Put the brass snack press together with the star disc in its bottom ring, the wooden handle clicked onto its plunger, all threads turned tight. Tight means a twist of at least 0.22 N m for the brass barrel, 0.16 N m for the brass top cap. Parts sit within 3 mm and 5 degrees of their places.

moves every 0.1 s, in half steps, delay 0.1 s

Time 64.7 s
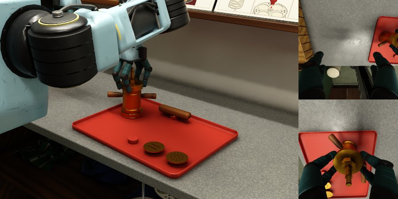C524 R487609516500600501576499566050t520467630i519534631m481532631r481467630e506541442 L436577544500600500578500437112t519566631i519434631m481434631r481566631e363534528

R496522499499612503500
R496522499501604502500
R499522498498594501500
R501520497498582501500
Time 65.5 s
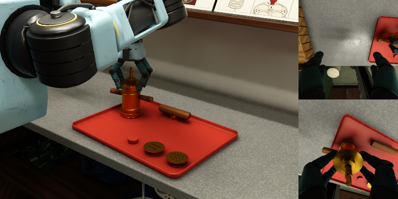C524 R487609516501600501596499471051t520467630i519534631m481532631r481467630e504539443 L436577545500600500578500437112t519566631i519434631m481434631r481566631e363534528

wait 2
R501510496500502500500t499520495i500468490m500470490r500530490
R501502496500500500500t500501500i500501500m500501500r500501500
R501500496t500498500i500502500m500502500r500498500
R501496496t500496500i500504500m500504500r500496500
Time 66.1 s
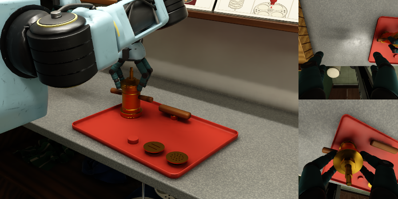C524 R487609516501600501595499470052t520466630i519535631m481533631r481466630e505539443 L436577545500600500578500437112t519566631i519434631m481434631r481566631e363534528

R501484496t499493500i500506500m500507500r500493500
R501462496t499493500i500507500m500508500r500493500e496476499
R501422496502500499500t499495501i500504500m500506500
R503390495502496499500t499499501m500503500r500498500
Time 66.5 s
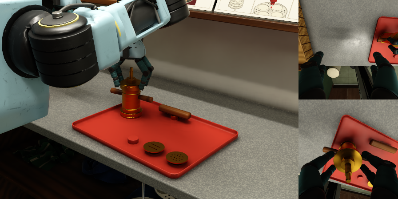C524 R487607516501600501595499470065t519460630i519540631m481539631r481460630e505538442 L437577545500600500578500437112t519566631i519434631m481434631r481566631e363534527

R513376494500486500500r500500501
R529388491500470500500
R552434485498444501500
R575488480498420501500e527506479
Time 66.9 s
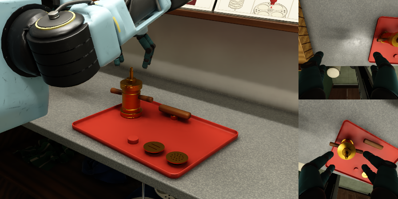C524 R489589516501600501597499476068t519458631i519542631m481542631r481458631e505529440 L436577545500600500578500437112t519566631i519434631m481434631r481566631e363534527

R595546474498400501500
R607586472500388500500
R608608471500384500500
R607616472499386498500
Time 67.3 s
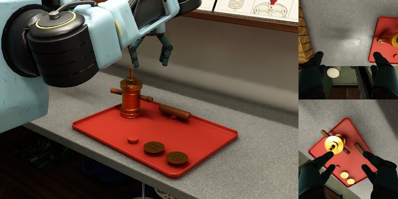C524 R502592513500600501596500527067t519459631i519542631m481542631r481458631e511533436 L436577545500600500578500437112t519566631i519434631m481434631r481566631e363534527

R589616476499404498500e520564491
R565608481499428498500
R538586488499456498500
R517562493
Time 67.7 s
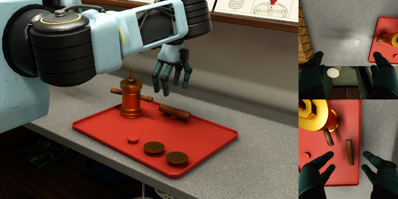C524 R518611510499600500567500574067t519459631i519542631m481542631r481458631e516543433 L437577545500600500578500437112t519566631i519434631m481434631r481566631e363534527

R504536494
R499518496502498499500
hold
hold
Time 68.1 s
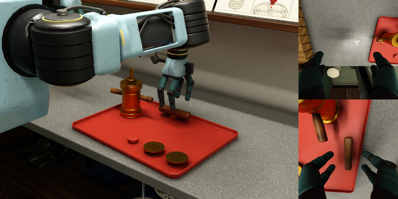C524 R520619509500600500560500580067t519459631i519542631m481542631r481458631e516548434 L436577545500600500578500437112t519566631i519434631m481434631r481566631e363534527

hold
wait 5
R499508498500502500500t500505500i500494500m500494500r500504499
R500520500498504501500
R500534500t500505500r500505500
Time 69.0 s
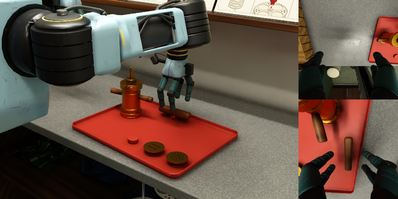C524 R520619509500600500560500580066t519459631i519541631m481541631r481459631e516548434 L437577545500600500578500437112t519566631i519434631m481434631r481566631e363534527

R499542498t500505500i500495500m500495500r500505500
R499536498t500505500i500495500m500495500r500505500
R499528496t500505500i500495500m500495500r500505500
Rt500505500i500495500m500495500r500505500
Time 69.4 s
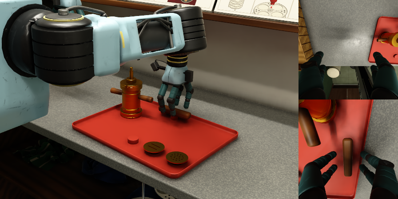C524 R520626509500600499561501579053t519466631i519535631m481535631r481465631e515551435 L437577545500600500578500437112t519566631i519434631m481434631r481566631e363534527

Rt500505500i500495500m500495500r500505500
Rt500505500i500495500m500495500r500505500
Rt500505500i500495500m500495500r500505500
Rt500505500i500495500m500496500r500505500
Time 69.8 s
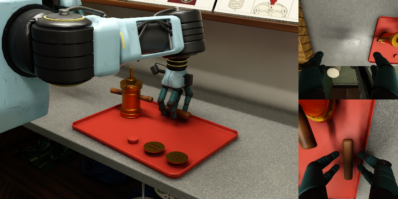C524 R520627509500600500561501579042t519472631i519530631m481530631r481470631e514553435 L437577545500600500578500437112t519566631i519434631m481434631r481566631e363534527

Rt500505500i500495500m500496500r500505500
Rt500505500i500495500m500496500r500505500
Rt500505500i500495500m500496500r500505500
Rt500505500i500496500m500496500r500505500
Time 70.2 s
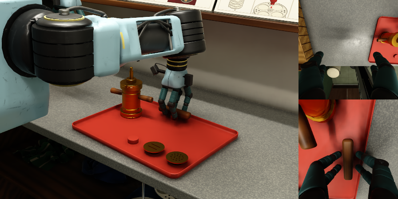C524 R520627509500600500561501579030t519478631i519524631m481525631r481475631e514553435 L437577545500600500578500437112t519566631i519434631m481434631r481566631e363534527

Rt500505500i500496500m500496500r500505500
Rt500505500i500496500m500496500r500505500
Rt500501500i500499500m500496500r500504500
Rt500499500i500501500m500502500r500505500
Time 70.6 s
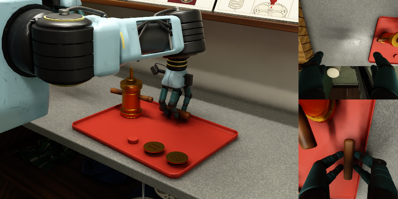C524 R520627509500600500561501579022t519483631i519521631m481521631r481481631e514553435 L437577545500600500578500437112t519566631i519434631m481434631r481566631e363534527

Rt500507497i500489497m500491497r500509497
Rt500522490i500468485m500470486r500529485
Rt500533480i500454468m500454469r500543468
Rt500535477i500451461m500452462r500546461
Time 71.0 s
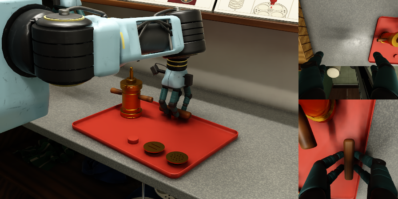C524 R520628509500600500561501579019t519485630i519519631m481519630r481484631e514553435 L437577545500600500578500437112t519566631i519434631m481434631r481566631e363534527

Rt500534478m500453463r500545462
R499490498
R497476499t500533479r500545463
R486452502
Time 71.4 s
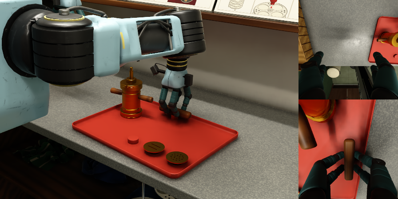C524 R520627509500600500561501579017t519486630i519519631m481518630r481485630e514552435 L437577545500600500578500437112t519566631i519434631m481434631r481566631e363534527

R470422510e494458508 Le504502501
R451396518e487446511
R436380523e477440520
R426372526e468440525
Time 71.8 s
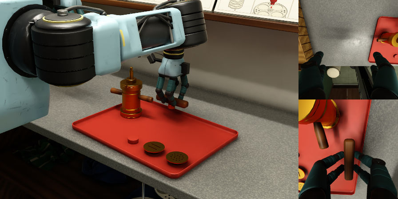C524 R516617511500600500561500579017t519486630i519519631m481518630r481485630e514547436 L437577545500600500578500437112t519566631i519434631m481434631r481566631e363534527

R423368527
R424376526
R432386524
R443410520
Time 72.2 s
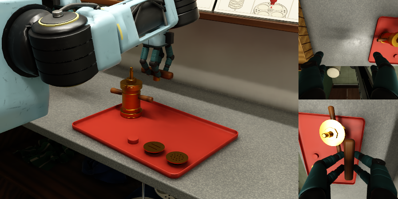C524 R504596516500600500561500579017t519486630i519519631m481518630r481485630e509537439 L436577545500600500578500437112t519566631i519434631m481434631r481566631e363534528

R456438514
R471470507
R484498503
R493512498
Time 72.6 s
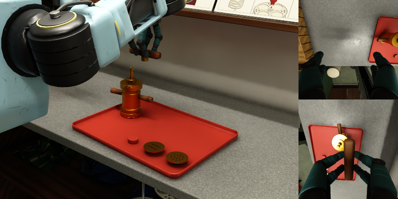C524 R496584519500600500561500579017t519486630i519519631m481518630r481485630e503532442 L436577545500600500578500437112t519566631i519434631m481434631r481566631e363534528

hold
hold
hold
hold
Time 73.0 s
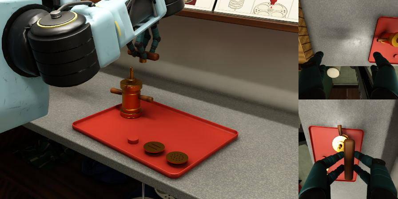C524 R495586519500600499561501579017t519486630i519519631m481518630r481485630e503533443 L437577545500600500578500437112t519566631i519434631m481434631r481566631e363534528

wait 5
R487500494
R475500489
R461500483t500532480i500452460m500453462
R456502481e504488492
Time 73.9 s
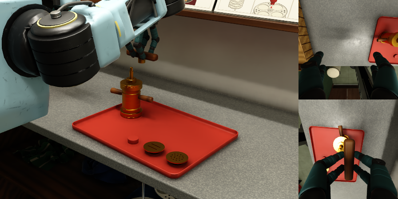C524 R493586519500600499561501579017t519486630i519519631m481518630r481485630e503533442 L437577545500600500578500437112t519566631i519434631m481434631r481566631e363534528

R461506483
R472510486
R487514492
R494516494
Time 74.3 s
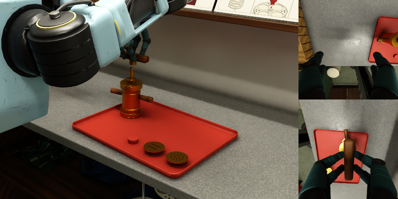C524 R487587516500600500561500579017t519486630i519518631m481518630r481485630e504531441 L436577545500600500578500437112t519566631i519434631m481434631r481566631e363534528

R499516496
R501512496
hold
hold
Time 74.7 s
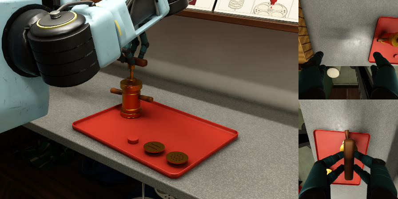C524 R486590516500600499561501579017t519486630i519518631m481518630r481485630e504532441 L437577545500600500578500437112t519566631i519434631m481434631r481566631e363534528

hold
hold
R499506496
R499512496
R499518496
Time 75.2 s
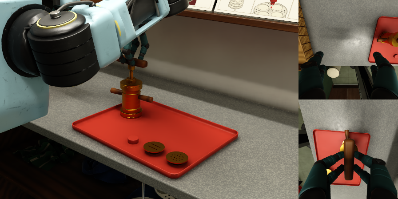C524 R487590516500600500561501579017t519486630i519518631m481518630r481485630e504533441 L436577545500600500578500437112t519566631i519434631m481434631r481566631e363534528

R501520496
R501520496
R501522496500500500500
R501522497
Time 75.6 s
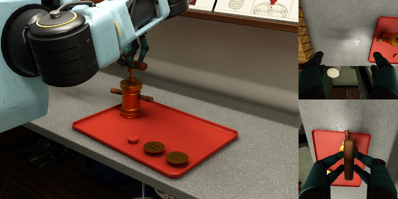C524 R486592516500600500561500579017t519486630i519518631m481518630r481485630e505534441 L436577545500600500578500437112t519566631i519434631m481434631r481566631e363534528

Rt500533478i500452462m500453463
hold
hold
R501510496500500500500t500518492i500471486m500472486r500527486
